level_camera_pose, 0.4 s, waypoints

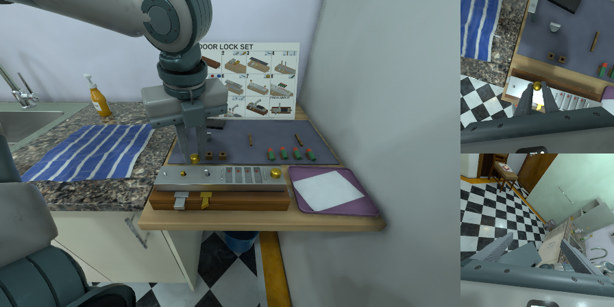R -73 -94 -270, -86 50 -4, -34 -52 78, 128. L -82 253 305, -7 98 18, 91 -1 42, 22. Base. Head 22 39. Camera 349, 0 63 78, 100 0 0
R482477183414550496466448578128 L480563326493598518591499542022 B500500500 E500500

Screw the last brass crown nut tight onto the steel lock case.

L463563320487598514572500570011
